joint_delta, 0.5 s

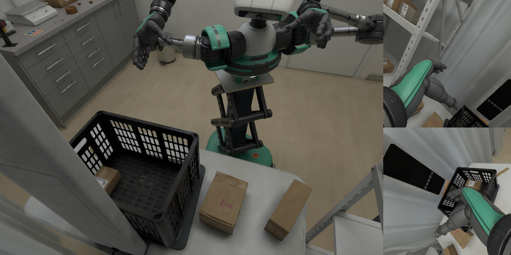R joints 90 121 -28 126 87 -89 140, 308 -492 622, 95 7 -32, -7 -90 -42, 96, tips 15 -12 123, 21 106 124, 4 106 125, -13 107 122, -28 104 102. L joints 112 36 -63 129 -138 73 -38, 403 -80 646, 38 -90 -21, -91 -33 -24, 96, tips 15 12 123, 21 -106 124, 4 -106 125, -13 -107 122, -28 -104 102. Torso joints 266. Camera 918 -519 934, -66 14 -73, 26 96 -6

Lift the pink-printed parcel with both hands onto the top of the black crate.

R066345825405481391607500 L380511439527435426543500
